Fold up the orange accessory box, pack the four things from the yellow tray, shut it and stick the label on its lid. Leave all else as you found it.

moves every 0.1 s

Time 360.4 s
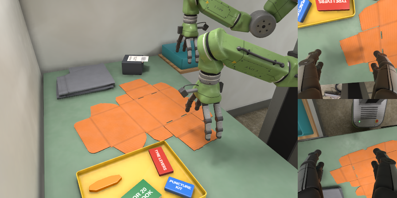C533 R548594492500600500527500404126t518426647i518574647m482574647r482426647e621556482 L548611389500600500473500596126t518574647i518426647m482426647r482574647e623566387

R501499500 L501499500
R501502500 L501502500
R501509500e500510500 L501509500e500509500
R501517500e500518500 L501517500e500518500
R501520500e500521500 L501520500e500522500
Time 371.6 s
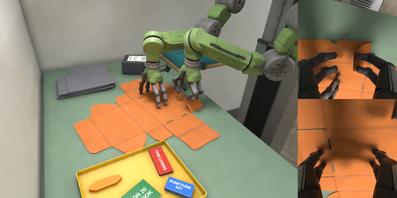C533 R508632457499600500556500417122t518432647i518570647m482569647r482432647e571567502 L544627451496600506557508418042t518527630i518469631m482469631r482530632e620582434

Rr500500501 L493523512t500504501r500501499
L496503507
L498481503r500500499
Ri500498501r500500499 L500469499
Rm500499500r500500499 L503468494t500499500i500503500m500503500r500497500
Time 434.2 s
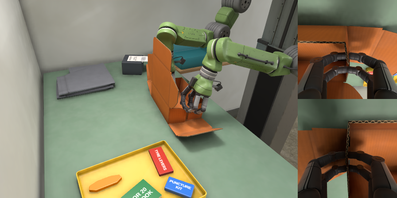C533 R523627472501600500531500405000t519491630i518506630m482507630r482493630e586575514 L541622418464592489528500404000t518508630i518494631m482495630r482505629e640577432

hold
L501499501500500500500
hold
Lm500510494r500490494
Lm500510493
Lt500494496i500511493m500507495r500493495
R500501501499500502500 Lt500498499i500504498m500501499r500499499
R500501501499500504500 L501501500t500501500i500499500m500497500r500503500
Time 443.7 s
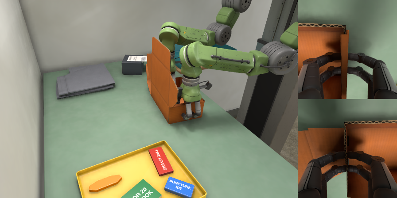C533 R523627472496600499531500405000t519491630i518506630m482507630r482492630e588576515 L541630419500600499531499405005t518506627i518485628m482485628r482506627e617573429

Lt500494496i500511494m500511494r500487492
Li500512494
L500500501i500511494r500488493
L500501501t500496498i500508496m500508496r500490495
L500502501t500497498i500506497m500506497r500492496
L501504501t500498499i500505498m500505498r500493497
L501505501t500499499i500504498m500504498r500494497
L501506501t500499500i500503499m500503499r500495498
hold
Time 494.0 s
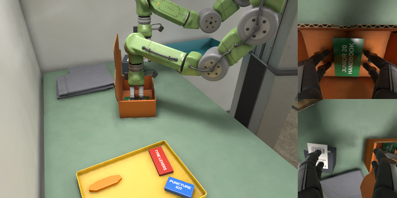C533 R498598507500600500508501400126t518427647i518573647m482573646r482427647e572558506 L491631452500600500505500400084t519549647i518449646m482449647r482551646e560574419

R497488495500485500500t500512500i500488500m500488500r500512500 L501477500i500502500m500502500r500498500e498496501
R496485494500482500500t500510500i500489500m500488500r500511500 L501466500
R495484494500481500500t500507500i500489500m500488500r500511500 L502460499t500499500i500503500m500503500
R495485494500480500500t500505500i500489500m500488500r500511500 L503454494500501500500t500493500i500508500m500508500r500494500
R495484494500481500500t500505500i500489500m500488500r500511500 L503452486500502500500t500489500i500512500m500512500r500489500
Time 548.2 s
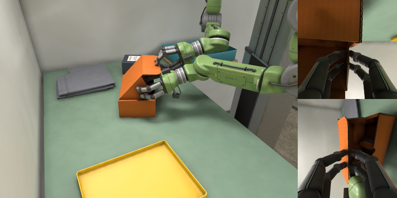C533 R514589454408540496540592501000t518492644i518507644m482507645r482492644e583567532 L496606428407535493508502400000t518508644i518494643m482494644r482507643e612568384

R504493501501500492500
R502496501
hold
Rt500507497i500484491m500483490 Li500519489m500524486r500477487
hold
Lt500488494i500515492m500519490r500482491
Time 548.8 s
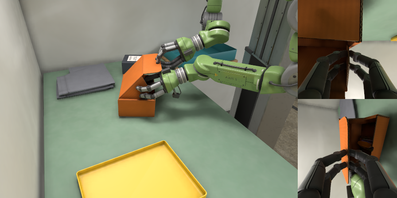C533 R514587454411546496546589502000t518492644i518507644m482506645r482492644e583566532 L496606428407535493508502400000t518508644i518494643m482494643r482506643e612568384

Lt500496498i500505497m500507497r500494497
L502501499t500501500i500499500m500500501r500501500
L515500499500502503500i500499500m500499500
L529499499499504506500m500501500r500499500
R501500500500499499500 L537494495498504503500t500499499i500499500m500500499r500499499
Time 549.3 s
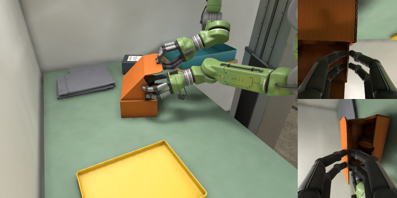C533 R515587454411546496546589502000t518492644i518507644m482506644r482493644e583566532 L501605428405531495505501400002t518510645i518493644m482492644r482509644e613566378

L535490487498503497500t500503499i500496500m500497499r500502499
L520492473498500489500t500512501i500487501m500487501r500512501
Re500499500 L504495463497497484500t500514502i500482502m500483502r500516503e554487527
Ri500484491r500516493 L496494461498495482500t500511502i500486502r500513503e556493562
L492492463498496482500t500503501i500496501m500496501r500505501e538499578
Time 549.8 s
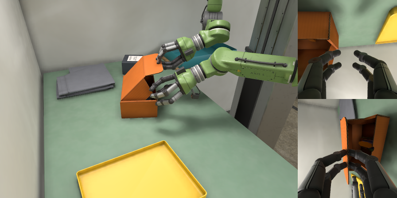C533 R515587454412546495546589502000t518492644i518506644m482506644r482492644e583565532 L510602412415551492508496400033t518524646i518475646m482476646r482523646e630558381

L485492470499497482500t500505501i500496501m500495501r500506501e507510576
L479495478500499481500t500510500i500491500m500490500r500511500e476522559
L472496488502501480500t500513500i500487500m500487500r500514500
L467497494502502479500m500490500r500510500
L464498498502502479500
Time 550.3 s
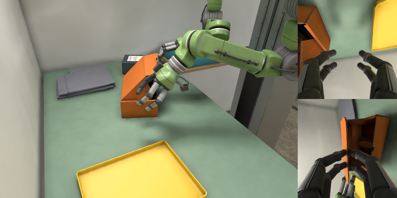C533 R515587454412546495546589502000t518492644i518506644m482506644r482493644e583565532 L497600403436577492506495400057t518537647i518463647m482464646r482536646e616567407

L464497499503502479500i500498500
L465497501503502479500
L465497503503502480500t500502500i500498500m500498500r500502500
L466498509502501480500t500507500i500493500m500493500r500507500
L467499516502501481500
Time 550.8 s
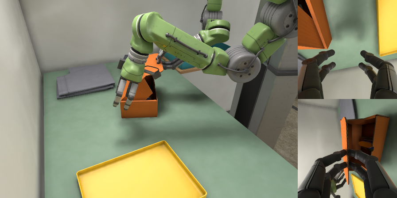C533 R515587454412546495546589502000t518492644i518506644m482506644r482492644e583565532 L481599404464593498502498400064t518540647i518460647m482461646r482539647e575569407

L469501529502501483500
L471503541501500485500
L474504549500500487500
L477505551500500488500
L487507548501500490500
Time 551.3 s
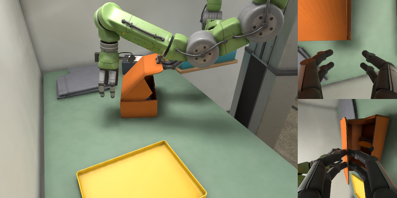C533 R515587454412546495546589502000t518492644i518506644m482506644r482492644e583565532 L466601428492600499502499400072t518544647i518456646m482456646r482544646e546559414

L499510543501500492500
Rt500507497i500484490m500483489r500515493 L509513536501500495500
L513513529501500497500
L514513518501500498500
L514513508
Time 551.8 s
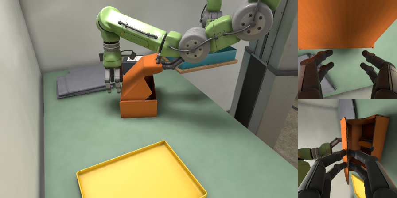C533 R514587454412546495546589502000t518492644i518506644m482506644r482492644e583565532 L470608443500600500502500400072t518544647i518456646m482456646r482544646e542558420

L510510501
hold
L503502499
hold
hold
R496498499501500501500 L503501497499499500500
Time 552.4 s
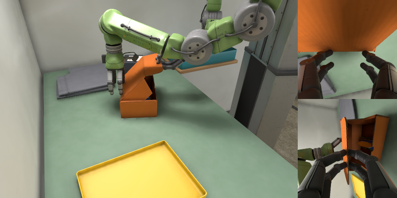C533 R514587454412546495546589502000t518492644i518506643m482506643r482493644e583565532 L471609443500600501502501400073t518544647i518456646m482456646r482544646e544560420

R492496498500499503500 L504501495499496500500i500500501
R492501498500498507500t500506498r500514494 L504501495
R495509498500499510500
R496514498500499512500 L502503498
R496515498500499512500 L502503498i500503500
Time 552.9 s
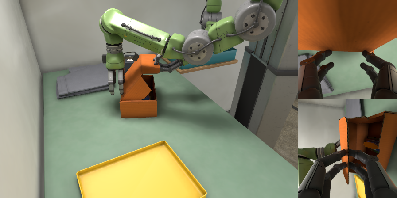C533 R512589454405532494532595502000t518492644i518507643m482507643r482492644e583566533 L472609442499600500507500400075t518544646i518454647m482456646r482544646e545560420

R494516499500500511500 Li500504500
R493516499500500510500
R496516499500500506500t500505498m500483490r500514495
R499514499t500504499i500486492m500485492r500512496 Li500505500
R502515499501500498500t500502500i500493497m500493497r500506499 L503503498
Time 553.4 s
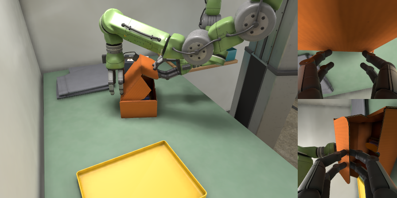C533 R511594454402519493519598501000t518492644i518508644m482508645r482491643e582568532 L472609442499600500507500400075t518544646i518454647m482456646r482544646e544560420

R502516499501500496500t500499500i500499499m500499499r500501500 L504503498i500506500
R502516499501500495500t500498500i500499499m500500498r500499500
R502515499501500495500t500499500i500497498m500497498r500500501 Li500507500
R502515499501500494500t500498501i500496498m500496498 L503503498
R501516499501500493500t500496502i500497497m500497497r500497502 L503502498
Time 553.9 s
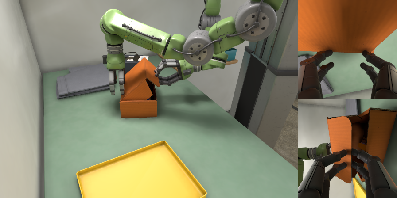C533 R513602454403525494525597502007t518492642i518515647m482515647r482491642e581569532 L473609442499600500506500400073t518544646i518455647m482456646r482544646e545560420

R500516499501500493500t500488503i500504497m500504497r500488503 L504502498i500506500
R499515499500500492500t500490504i500500497m500500497r500491504 L504501498i500506500
R499512499500500492500t500486502i500508500m500508500r500487503 L506500499
R499511499500500493500t500489502i500506502m500506502r500490503 L509497499
R500510499501500495500t500485501i500510502m500510502r500486501 L513495499
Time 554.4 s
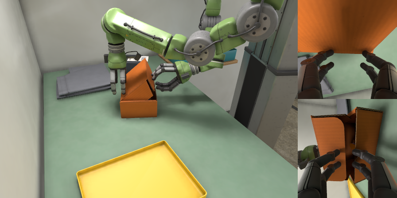C533 R512610454407537494537593502032t518473647i518521646m482521646r482473647e582569531 L474608442499600500506500400070t518544646i518459646m482456646r482544646e547560419

R500508499501500497500t500495500i500508501r500488500 L515493499
R499506499500500498500t500501500 L517492500i500501500
R499505499500500498500t500502499m500503500r500495500 L517492501
R499503499t500502500i500498500m500498500r500502500 L513495500i500498501
R499501499t500507498i500489497m500489497r500513498
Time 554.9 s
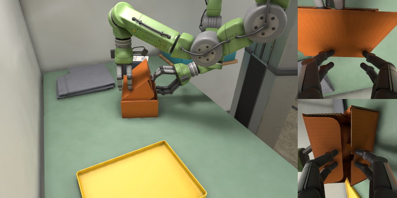C533 R512613454408539494539592503040t518471647i518527646m482526646r482467646e583570531 L480604442499600500507500400069t518544646i518460646m482456646r482544646e551561418

Rt500513496i500481494m500481494r500522495 Li500497501
Rt500514496i500481494m500481493r500522494 Li500496500
Rt500507499i500493498m500493498r500510498 L502501500i500496500
Rt500498502i500503502m500504502r500499502 Li500495500
Rt500486504i500518505m500518506r500484505
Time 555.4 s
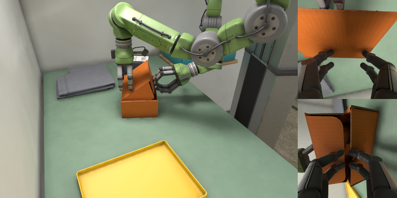C533 R512613454408539494539592503011t518484643i518511642m482511642r482485643e583570530 L481604442500600500506500400070t518544646i518458647m482456646r482544646e552561418

Rt500483504i500518505m500518505 Li500495500
Rt500484504i500520505m500520505r500490502 Li500495500
Rt500488503i500509502m500510502 Li500495500
Ri500501500m500502500 Li500494500
Rm500498499 Li500494501
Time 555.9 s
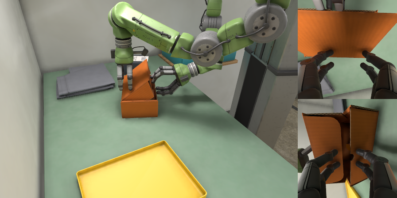C533 R512613454408540495539592503044t518469648i518529647m482529647r482473646e583570530 L481604442500600500506500400071t518544646i518457646m482456646r482544646e552560418

Rt500496501m500498500 Li500494501
Li500494501
R500500499t501498500m500499500 L506500501i500493501
R499501499500500499500m500500499r500499500 L511497501
R500503499500500498500m500501500 L515497501
R501506500500499498500i500501500m500502500r500498500 L515499500
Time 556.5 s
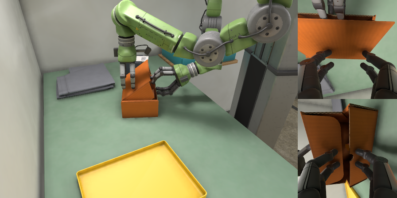C533 R512614453409541495541591503043t519469647i518528646m482528646r482472646e583570530 L484602443499600500506500400076t518544646i518452647m482456646r482544646e554561418

R501508500i500502500 L512502500i500498500
R501508500500500499500t499497500m500502500r500498500 L509505500
R503507500500500500500t499495499i500503500m500502500r500497500 L507507500i500501500
R505505500500500501500m500502500 L507507500499501501500i500502500
R509501499 L507509500499501503500i500503500
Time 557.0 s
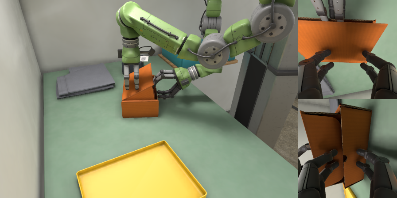C533 R514618454409541495541591503047t518468646i518531646m482531646r482469646e583570530 L487604443498600500507500400077t518544647i518451647m482456646r482544646e557562417

R514498499t500495501 L509511500499501504500i500504500
R521494500 L509513499499500504500i500504500
R527490501 L508514499499500504500i500505500
R522492501t500501500 L506513499499501504500i500505500
Rt500504500 L505512499499501503500i500506500
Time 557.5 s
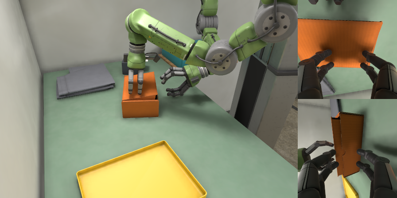C533 R523615454409541494541591503051t518464647i518532646m482531646r482468646e578569532 L490609443491600500506500400076t518545646i518453646m482456646r482544646e564567416

R502499499500500501500 L504511499
R501499499 L502508499i500506501
L502507499
L501505499i500505501
hold
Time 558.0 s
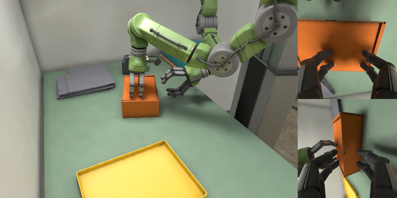C533 R524615454409540494540592503048t518468647i518532646m482531646r482468646e577569532 L490612443490600500506500400073t518545646i518456646m482456646r482544646e565568415

L501503498499500501500
hold
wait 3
R501500499
hold
R501499499
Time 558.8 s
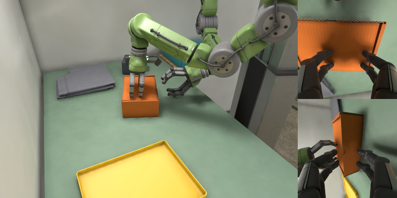C533 R524615454409540494540592503048t518468647i518532646m482531646r482468646e577569532 L490612443490599500506501400073t518545646i518456647m482456646r482544646e566568415

R500499499
hold
hold
L502494498
Rt500501500i500499500m500499500r500501500 L503481498
R501487500t500507500i500494500m500494500r500506500 L504471496i500501500
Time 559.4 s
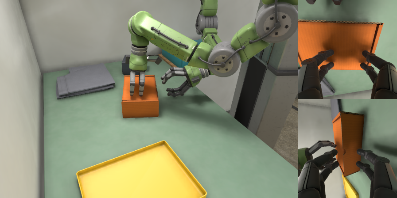C533 R524615454409540494540592503048t518468647i518532646m482531646r482468646e577569532 L491610443490599500506500400070t518545646i518458647m482456646r482544646e566568415

R501470500t500505500i500496500m500497500r500504500 L506470491500501500500i500498499
R496461507500501497500t500505499i500493499m500493499r500507499 L506475478500505499500i500497499
R488461517500501494500t500503500i500498500m500498500r500502500 L507482465499509498500i500497500
R478473529500502490500t500502500i500498500m500497500r500502500e509492515 L508487456499511498500e512487488
R471487538500503487500t500508498i500489497m500489497r500511497e543489519 L508489452499512498500e508492493
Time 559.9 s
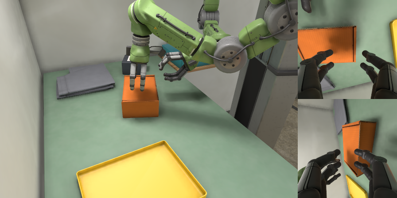C533 R519599461413548496548587502034t518475646i518525646m482525646r482475646e582565539 L494597430491600500495500400073t518545647i518456647m482456646r482544646e569562411

R468496543500503484500t500501500i500498500m500498500r500502500e558491505 L508490450499513498500
R468498545500503484500t500504499i500495499m500495499r500505499e562497482 L508490449499512498500
R467498544500503485500t500498501i500503502m500504502r500496502e552504458 L508490449498512498500
R467498543500503485500t500498501 L508490449498512498500
R466498543500503484500i500503501m500503501r500497501 L508491449499513497500
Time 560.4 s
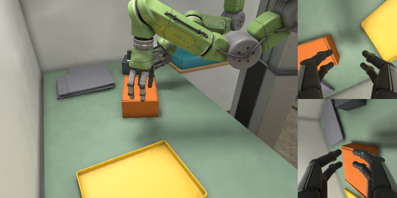C533 R502598483430571500571570499028t518478646i518522646m482522646r482478646e608564527 L498592404494600501473499404073t518545647i518455647m482456646r482544646e573557407

R465498544500503484500 L507491449499513497500
R467498542500503485500 L506490449498512498500
R471499538501502487500 L507490450498512498500
R482499526501502491500 L507490454498511498500
R493499512 L507491459498510498500
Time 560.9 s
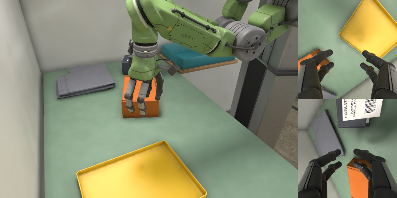C533 R487598502448586502585552496030t518477647i518523646m482523646r482477646e592567507 L502587380498600501454500411073t518545647i518455647m482456646r482544646e571549403

L505494473499507499500
L504497488
L502499498499501500500
hold
hold
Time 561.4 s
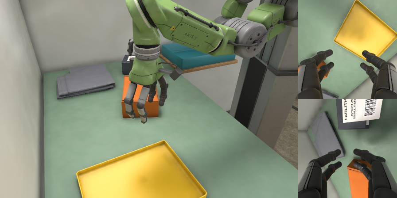C533 R487598503450586503586550495030t518477647i518523646m482523646r482477646e591567507 L503586371500600500447500415073t518545647i518455647m482456646r482544646e570547401

hold
L500499500
R502499501
L500500500
hold
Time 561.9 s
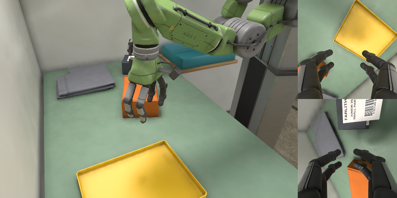C533 R487598503450586503586550496030t518477647i518523646m482523646r482477646e592567507 L503586371500600500447500415073t518545647i518455647m482456646r482544646e570547401

hold
L501499500
B499499500
B494491500
B485479500
B476467500
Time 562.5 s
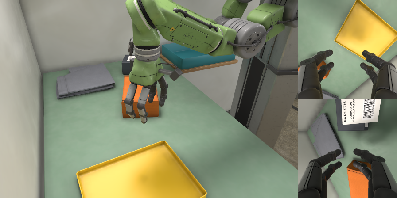C533 R488598506450587503586550496030t518477647i518523646m482523646r482477646e594567511 L504587373500600501447501415073t518545647i518455647m482456646r482544646e572547405

B469458500
B466453500
B466452501
B469457501
B475466500
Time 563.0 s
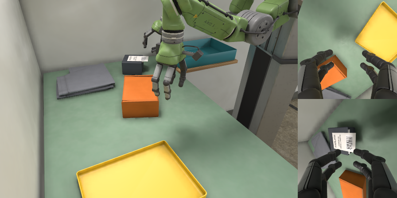C533 R504598530449586502586551495030t518477647i518523646m482523646r482477646e610567535 L520585397500600499447499415073t518545647i518455647m482456646r482544646e588547429

B483477500
B492489500
hold
hold
hold
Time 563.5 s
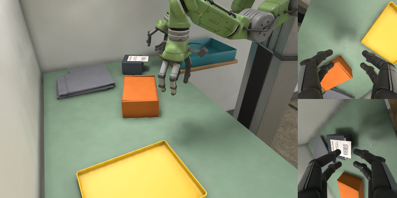C533 R509598537450586503586550496030t518477647i518523646m482523646r482477646e614567541 L525586404500600500447500415073t518545647i518455647m482456646r482544646e592547435

hold
hold
hold
hold
hold
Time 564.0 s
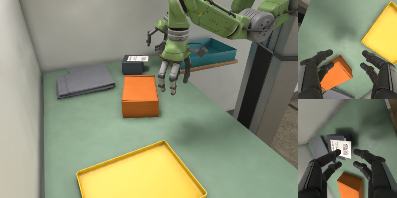C533 R509598538450586502586550496030t518477647i518523646m482523646r482477646e614567541 L525585405500600500447500415073t518545647i518455647m482456646r482544646e592547435

hold
R493511497500501500500
R486523495500502500500
R485527495500503500500
R489523497
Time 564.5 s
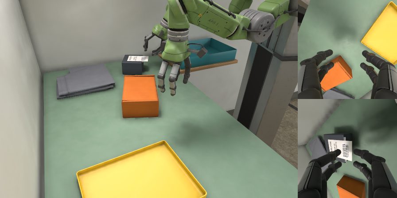C533 R505604536450587504586550494030t518477647i518523646m482523646r482477646e610569541 L525586404500600500447500415073t518545647i518455647m482456646r482544646e592547435

R494521499500501500500
R496519499t500502500i500498500m500498500r500502500
R497516500t500504499i500495499m500495499r500505499
R495512501t500502500i500498500m500498500r500501500
Rt500504499i500495499m500495499r500505499
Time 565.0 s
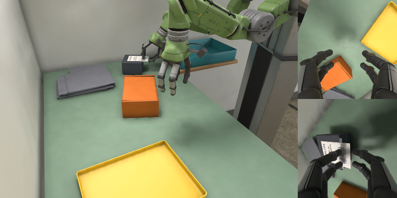C533 R501615535450587504586550493024t518480646i518520646m482520646r482480646e608571541 L525586405500600500447500415073t518545647i518455647m482456646r482544646e592547435

R499502500t500499501i500501501m500501501r500499501
hold
Rt500504501i500497501m500496501r500503501
Ri500495500m500495500r500505500
Rt500506500i500494500m500494500r500506500
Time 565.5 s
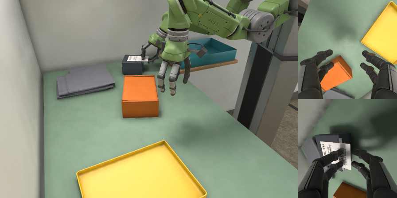C533 R501616535450587504586550493018t518483647i518517647m482517647r482482647e608571541 L525586405500600500447500415073t518545647i518455647m482456646r482544646e592547435

Rt500506500i500494500m500494500r500506500
Rt500506500i500495500m500494500r500506500
Rt500507499i500499499m500499499r500507499
Rt500505497i500494497m500493497r500507497
Rt500507496i500490495m500489495r500510495
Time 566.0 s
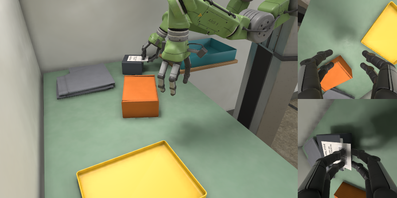C533 R500615535450586504586550493009t518489647i518514647m482514647r482485647e608571541 L525586405500600500447500415073t518545647i518455647m482456646r482544646e592547435

Rt500506497i500490496r500509496
Ri500492498m500492497
Rt500506498r500510497
Rt500507497i500493498m500493498r500511496
Rt500508497i500492497m500492497r500512495
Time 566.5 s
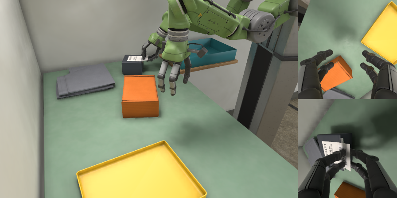C533 R500615535449586504586551493004t518490646i518509646m482510645r482487646e608571541 L525586405500600500447500415073t518545647i518455647m482456646r482544646e592547435

R502502501t500509496i500491496m500490496r500514494
R502501501
R501499501t500510495i500490495m500489495r500515494
R500495501t500511495i500489495m500488495r500515494
R498489501t500511495i500488494m500488494r500515493
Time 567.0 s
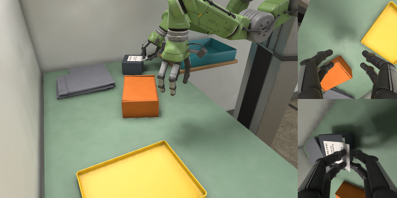C533 R500614535449586504586551493000t518491645i518507645m482507645r482490645e607571541 L525586404500600500447500415073t518545647i518455647m482456646r482544646e592547435

R497484501
R495478501
R493473501
R492469501
R493465501
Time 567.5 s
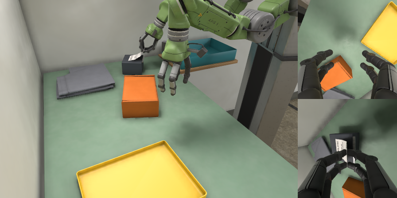C533 R496601536450587504586550493000t518493645i518505643m482505643r482493644e601569540 L525586405500600500447500415073t518545647i518455647m482456646r482544646e592547435

R496464501t500510495r500511495
R500467500
R502477500
R502488500
hold
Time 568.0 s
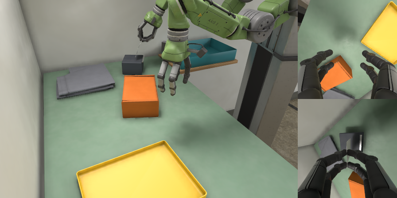C533 R495588536450587504586550493000t518494645i518505643m482505643r482493644e596566540 L525586405500600500447500415073t518545647i518455647m482456646r482544646e592547435

hold
hold
R501499483500499502500
R502499466500498504500
R503499453500498506500
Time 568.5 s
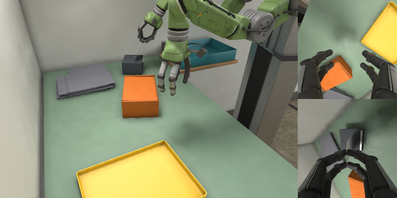C533 R495588531449586504586551494000t518494645i518505643m482505643r482493644e597567540 L525586405500600500447500415073t518545647i518455647m482456646r482544646e592547435

R503499449500497506500
R503498446500497507500
R503498447499497507500
R503498447499497506500
R502499448499497506500
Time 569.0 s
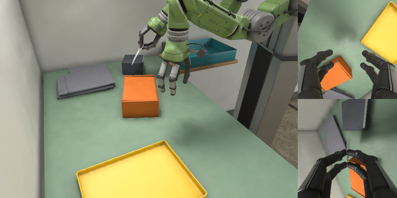C533 R496587502438579502579562498000t518494645i518505643m482505643r482493644e595568537 L525586405500600500447500415073t518545647i518455647m482456646r482544646e592547435

R502499448499497506500
R503499447500496507500
R503498447500496507500t500510495i500491496m500491497
R503498448499497506500
R502498448499497506500
